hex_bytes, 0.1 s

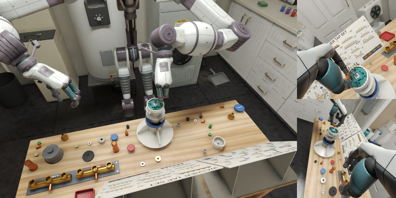R -335 500 489, 1 100 0, 95 -1 -32, 49, tips 21 23 153, 34 93 155, 9 93 155. L 45 550 550, 0 100 -4, -9 4 99, 7, tips 22 -39 153, 24 -78 154, 9 -56 78. Camera 835, -1 72 70, 100 2 0

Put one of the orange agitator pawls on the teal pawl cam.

7FF8008008008008009578008008008008008008008008007FC8017FD800800800FFF800800800800800800800800800
